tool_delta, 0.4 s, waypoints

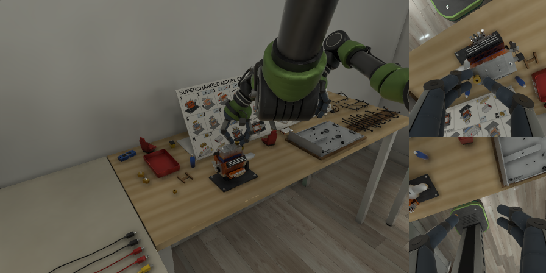R 352 411 856, 0 100 0, 95 0 30, 65, tips 0 -42 145, 12 40 146, -12 40 146. L 98 480 811, 1 100 6, -100 1 1, 17, tips 0 18 145, 12 -16 147, -12 -17 147. Base. Camera 1421, -1 50 87, 100 3 0

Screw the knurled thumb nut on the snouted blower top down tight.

R501500501500500500501t500500500i500500500m500500500 L500500498496505375499t500500500i500500500m500500500 B501500500
